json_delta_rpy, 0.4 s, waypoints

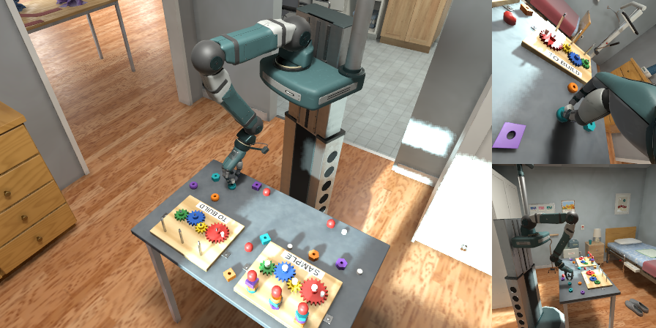R 348 23 53, 0 0 -100, 100 3 0, 4, tips 15 34 124, 16 61 125, 7 44 68. Base. Camera 852 863 1020, -42 -61 -67, -82 57 -2

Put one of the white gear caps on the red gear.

{"arm": {"position": {"x": 73.7, "y": 70.5, "z": 10.0}, "rotation": {"roll": -0.1, "pitch": 0.1, "yaw": 10.6}, "grip": 0.00, "thumb": {"thumb_x": 0.8, "thumb_y": 10.6, "thumb_z": -2.8}, "index": {"index_x": 1.9, "index_y": -9.7, "index_z": -2.7}, "middle": {"middle_x": 0.0, "middle_y": 0.1, "middle_z": -4.7}}, "base": {"forward": 0.0, "left": 0.0, "turn_left": 0.1}}
